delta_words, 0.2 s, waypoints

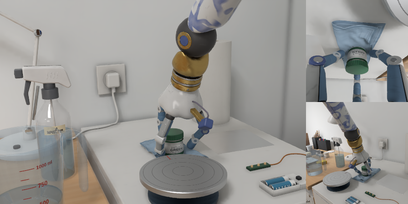R 34 274 725, -17 92 34, -98 -18 0, 68, tips 0 -42 146, 37 21 147, -36 21 147. Camera 308, -1 25 97, 100 3 0

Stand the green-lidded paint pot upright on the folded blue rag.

R up 22 open 1t500500500i500500500m500500500
